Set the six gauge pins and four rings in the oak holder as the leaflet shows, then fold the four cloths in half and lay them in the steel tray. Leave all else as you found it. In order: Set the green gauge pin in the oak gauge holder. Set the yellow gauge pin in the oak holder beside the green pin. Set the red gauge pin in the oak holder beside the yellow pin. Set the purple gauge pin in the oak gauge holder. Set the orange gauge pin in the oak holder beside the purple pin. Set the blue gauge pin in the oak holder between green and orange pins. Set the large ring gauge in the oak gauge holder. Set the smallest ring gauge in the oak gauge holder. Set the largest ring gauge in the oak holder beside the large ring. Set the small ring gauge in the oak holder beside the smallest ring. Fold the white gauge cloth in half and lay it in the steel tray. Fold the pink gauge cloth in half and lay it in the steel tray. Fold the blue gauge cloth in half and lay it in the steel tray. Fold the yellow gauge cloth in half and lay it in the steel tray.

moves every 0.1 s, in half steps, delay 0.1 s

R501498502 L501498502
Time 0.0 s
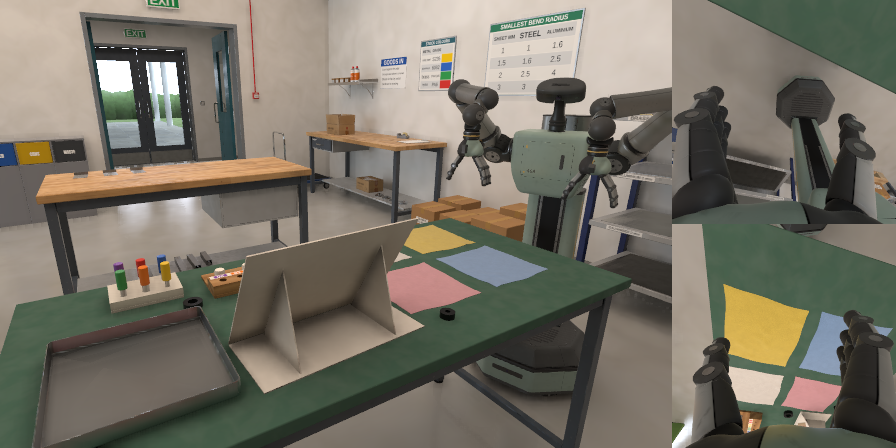C517 R622578640500600500575500434126t500425645i523574647m500574647r477574647e630498716 L714586596500600500424500566126t500576645i523426647m500426647r477426647e788502600

B499499501
B498495504
B496490508
B494485513
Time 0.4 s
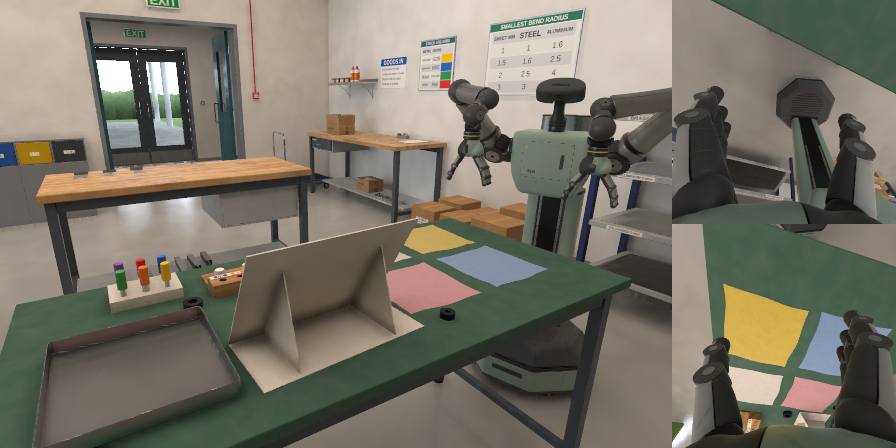C517 R622578640500600501575501434126t500425645i523574647m500574647r477574647e630498716 L714586597500600500424500565126t500576645i523426647m500426647r477426647e788502601

B492481517
B490475521
B488471524
B487467528
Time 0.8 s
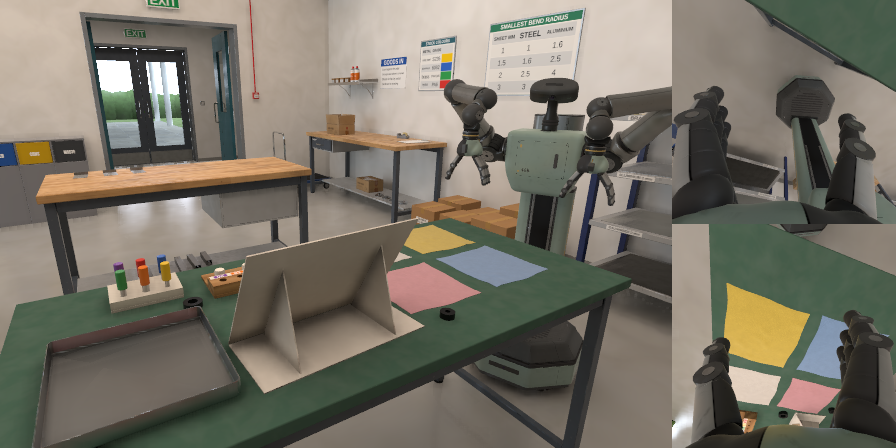C517 R622577643500600500579501438126t500425645i523574647m500574647r477574647e626498718 L716586605500600500420500560126t500576645i523426647m500426647r477426647e790502611

B485462532
B484458536
R499500504 B482454539
B481451541
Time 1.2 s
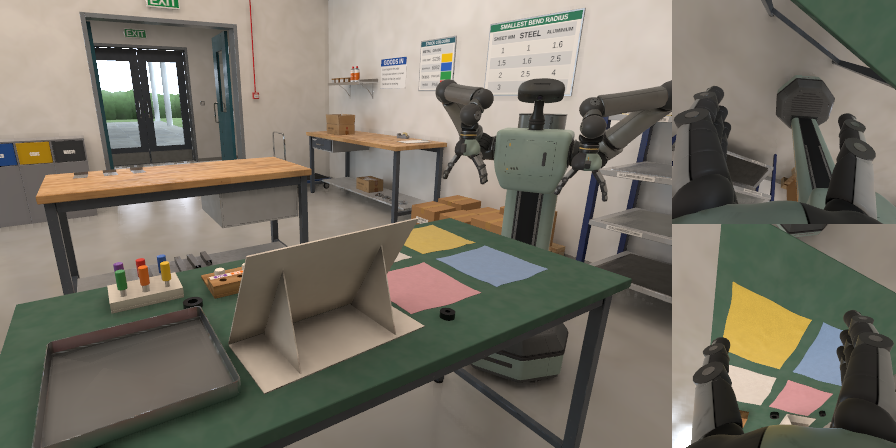C517 R621577647500600500585501447126t500425645i523574647m500574647r477574647e618498722 L719586619500600500415500552126t500576645i523426647m500426647r477426647e791502632

B480448544
B480445547
B478441550
B478440551
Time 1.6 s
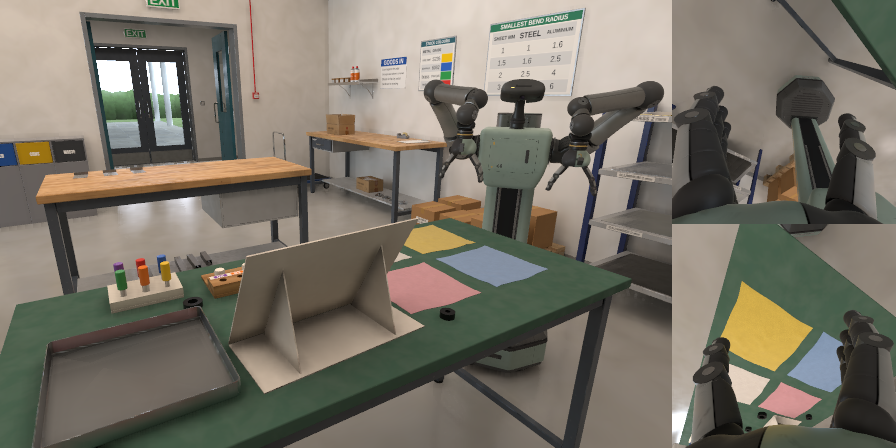C517 R619578653500600500591501459126t500425645i523574647m500574647r477574647e605498727 L720586639500600500408500539126t500576645i523426647m500426647r477426647e790502661

B477437553
B476435556
B475433557
B475433556
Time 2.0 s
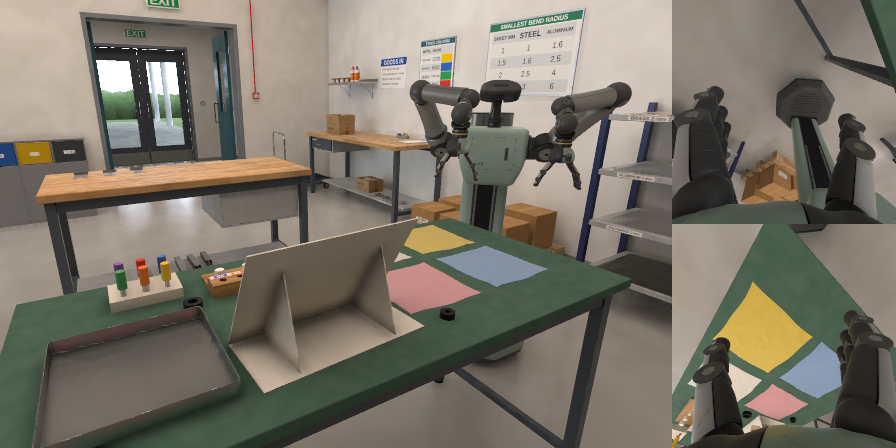C517 R615578660500600500597501477126t500425645i523574647m500574647r477574647e586498730 L717586665500600500402500521126t500576645i523426647m500426647r477426647e780502704

B475433557
B475433557
B475432557
B475432557
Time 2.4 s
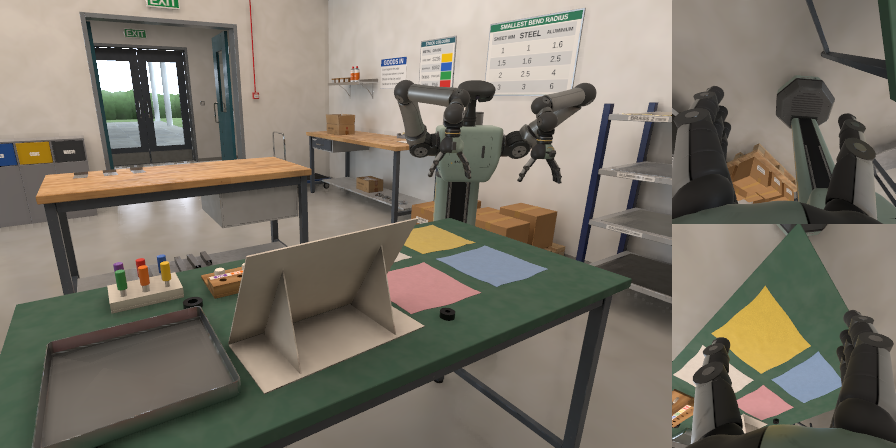C517 R610578666499600500600501493126t500425645i523574647m500574647r477574647e574498731 L710586687500600500400500506126t500576645i523426647m500426647r477426647e769502731

B476433557
B476433557
B476435555
B476436554
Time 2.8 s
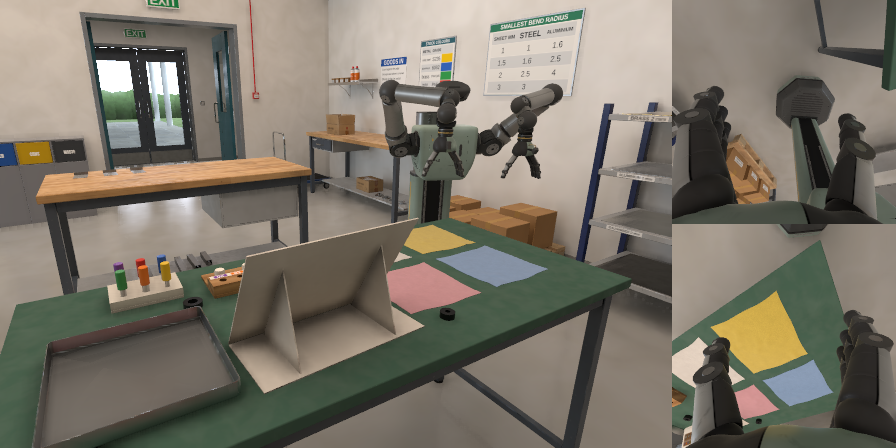C517 R605578671500600500599500510126t500425645i523574647m500574647r477574647e557498728 L699586709500600500401500488126t500576645i523426647m500426647r477426647e750502763

B477439552
B478440551
B479443548
B479446545
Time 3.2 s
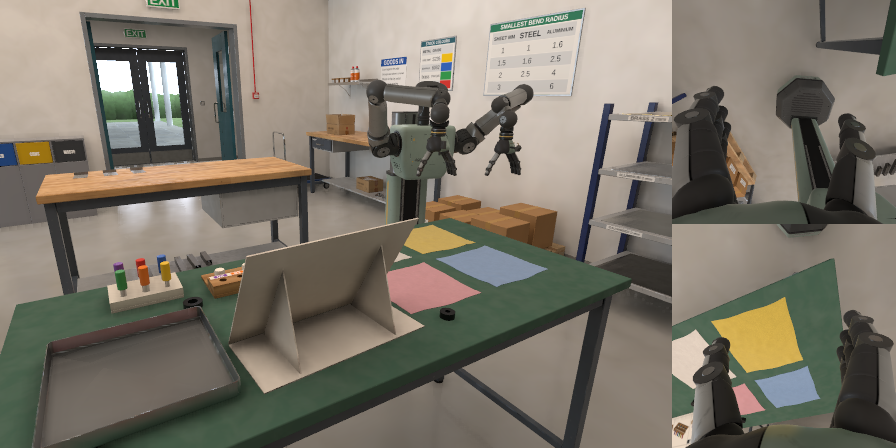C517 R598578675500600500596500528126t500425645i523574647m500574647r477574647e539498722 L685586729500600500404500471126t500576645i523426647m500426647r477426647e721502794

B480450543
B482453541
B484457537
B485460533
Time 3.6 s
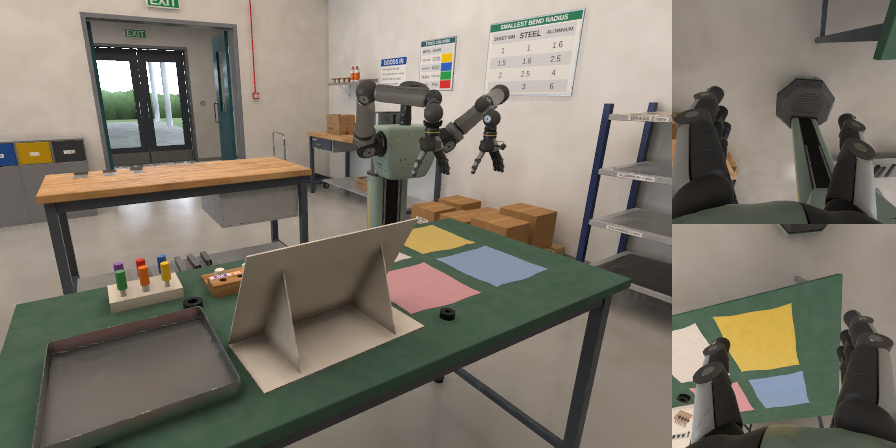C517 R593577677500600500592500538126t500425645i523574647m500574647r477574647e531498718 L673586740500600500408500461126t500576645i523426647m500426647r477426647e705502807

B486466529
B487470526
B489474523
B492479518
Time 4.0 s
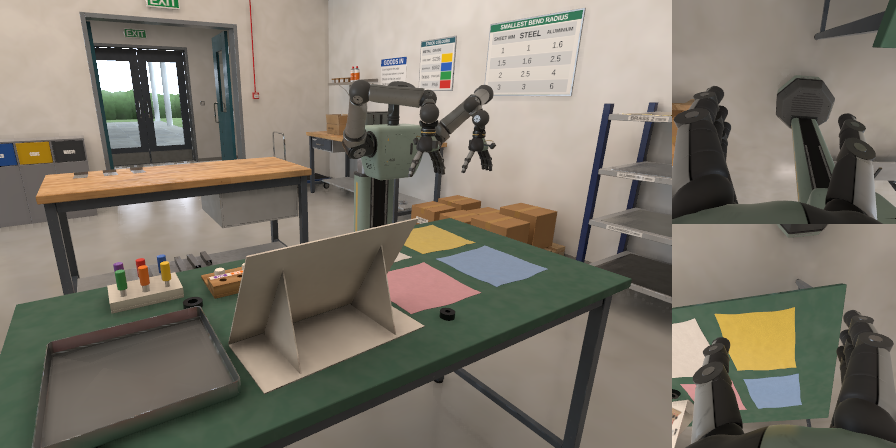C517 R590578678500600500589500546126t500425645i523574647m500574647r477574647e523498713 L664586748500600500412500453126t500576645i523426647m500426647r477426647e689502818

L501500502 B494483514
B495489510
B497493506
hold
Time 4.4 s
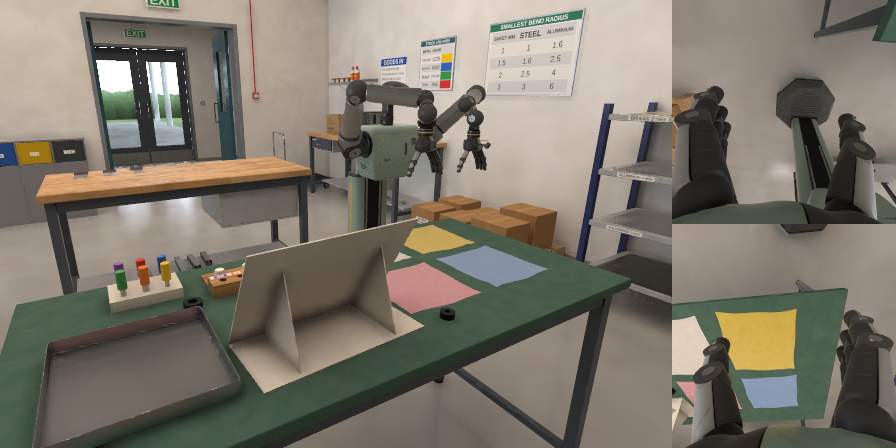C517 R588578678500600500587500550126t500425645i523574647m500574647r477574647e520498711 L659586751500600500414500449126t500576645i523426647m500426647r477426647e680502823

hold
hold
hold
hold
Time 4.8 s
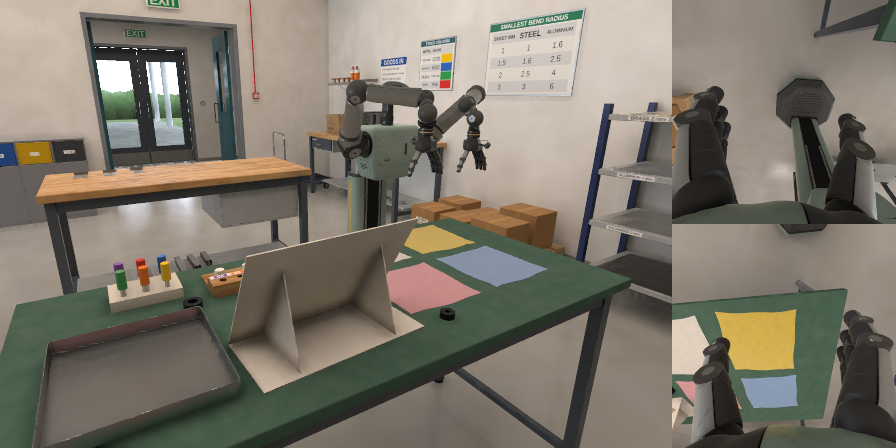C517 R588578678499600500587500550126t500425645i523574647m500574647r477574647e520498711 L660586752500600500414500449126t500576645i523426647m500426647r477426647e680502823

hold
B500498500
B501495500
B503490500
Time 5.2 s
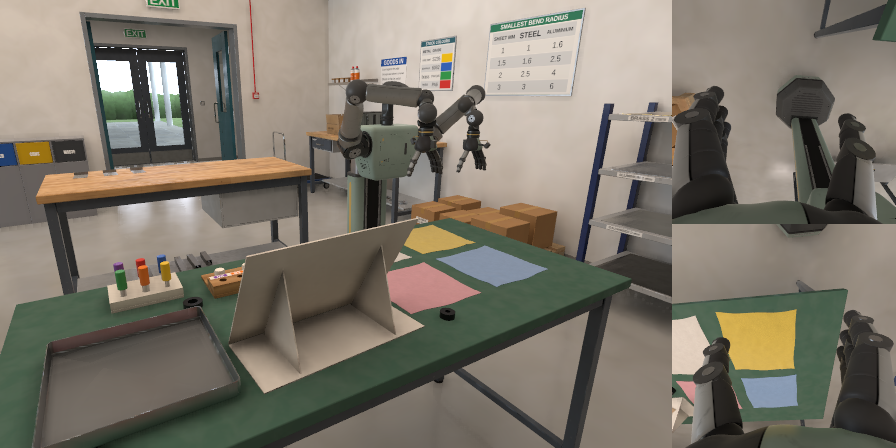C517 R588578678499600500587501550126t500425645i523574647m500574647r477574647e519498710 L659586751500600500414500449126t500576645i523426647m500426647r477426647e679502823

B505484500
B506479500
B506474500
B508469500
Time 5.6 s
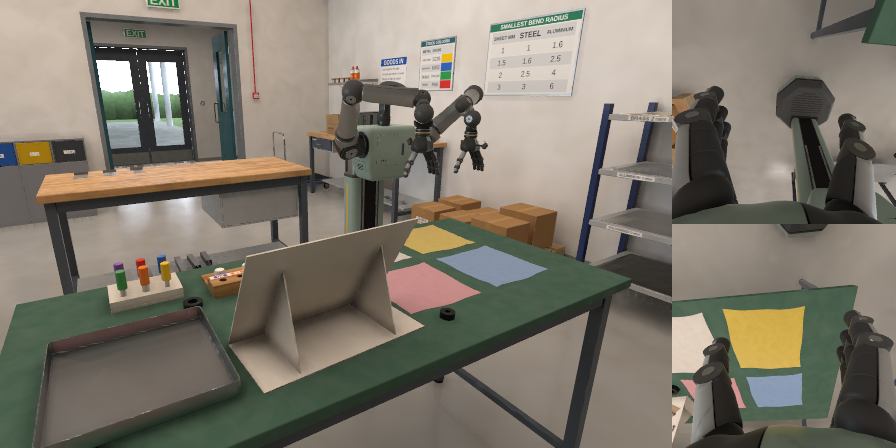C517 R582578672499600500587501550126t500425645i523574647m500574647r477574647e515498706 L654586746500600500414500449126t500576645i523426647m500426647r477426647e675502818

B509466501
B510462500
B511457500
B513453500
